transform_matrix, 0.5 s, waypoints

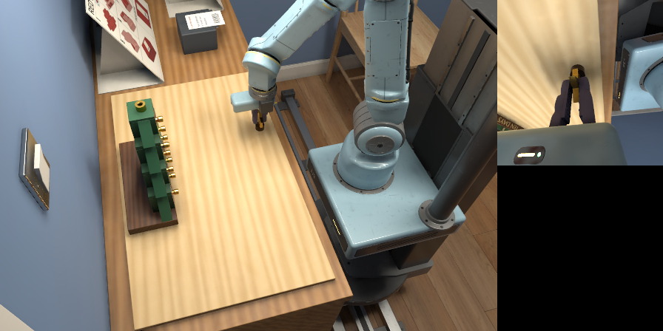R 316 -139 853, 0 0 -100, -100 0 0, 12. Camera 552 618 1678, -16 -59 -79, -97 25 0
matrix: -0.002 -1.000 0.000 0.316 -1.000 0.002 -0.003 -0.139 0.003 0.000 -1.000 0.853; gripper: 0.012

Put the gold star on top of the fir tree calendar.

matrix: -0.002 -1.000 0.000 0.317 -1.000 0.002 -0.003 -0.138 0.003 0.000 -1.000 0.853; gripper: 0.000
